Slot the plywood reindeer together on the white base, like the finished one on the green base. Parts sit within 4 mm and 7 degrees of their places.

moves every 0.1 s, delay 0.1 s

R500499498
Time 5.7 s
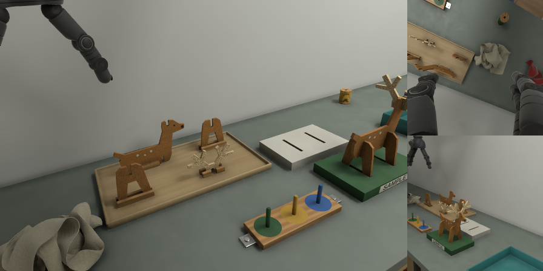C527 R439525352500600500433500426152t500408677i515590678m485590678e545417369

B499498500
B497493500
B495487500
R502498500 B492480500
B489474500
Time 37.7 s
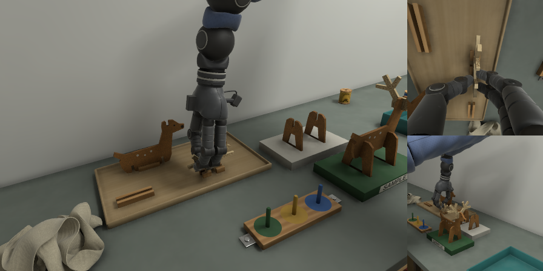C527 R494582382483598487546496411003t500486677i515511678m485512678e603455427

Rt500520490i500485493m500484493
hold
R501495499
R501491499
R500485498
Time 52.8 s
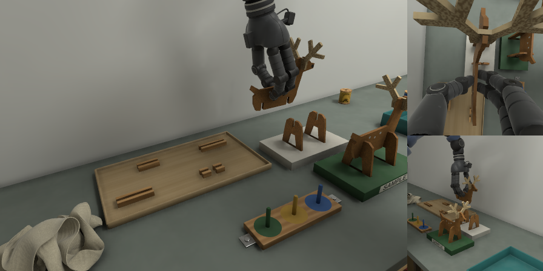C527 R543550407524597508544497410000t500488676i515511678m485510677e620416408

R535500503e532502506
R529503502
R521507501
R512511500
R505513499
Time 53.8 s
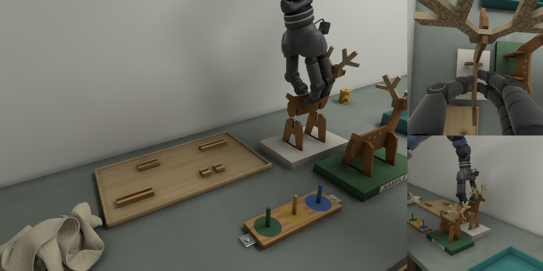C527 R563557410525596508544496410000t500488676i515511678m485510677e636420414

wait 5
R500500499
R499501500499500499500
R499501500498500498500
R499501499498500497500
R499501499498500498500
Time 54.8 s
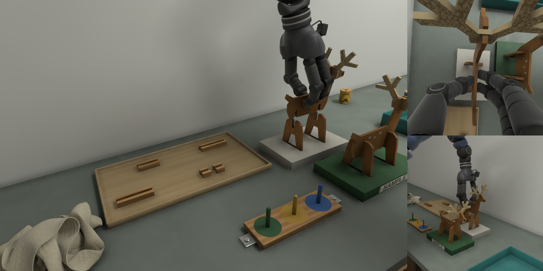C527 R562558410527596506544493410000t500488676i515511678m485510677e634421415

R499501499499500498500
R500502499
R500504499500500500500
R501504499e499503502
R501504499
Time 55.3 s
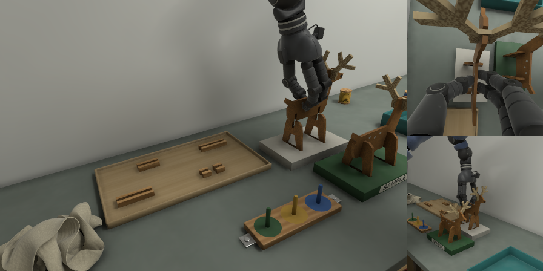C527 R562560411529596504543491410000t500488676i515511678m485510677e631422415

R499503498
R499504498
R500505499
R500505499
R500505498
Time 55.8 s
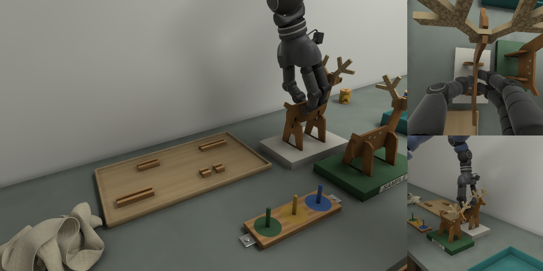C527 R562563410529596504543491410000t500488676i515511678m485510677e630423416

R500505498
R500505499
R500505499
R500505498
R500505498
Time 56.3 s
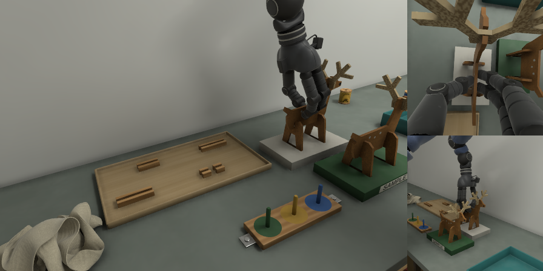C527 R562566411529596504543491410000t500488676i515511678m485510677e629425417

R500505498
R500505498
R500505498
R499506498
R499506498
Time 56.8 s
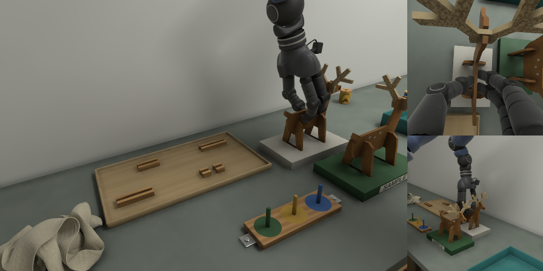C527 R562569410529596505543491410000t500488676i515511678m485510677e628427418

R500505498e502514509
R501505498t500518492i500484493m500485493e505518512
R501505499e504516510
R500498499e499500500
hold
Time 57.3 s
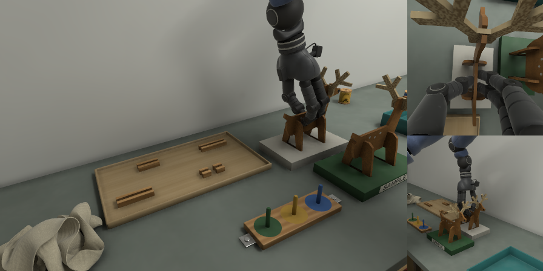C527 R562570410529596504543491410000t500488676i515510678m485510677e629431421

hold
hold
hold
hold
R500500498t500513494i500488495m500490495
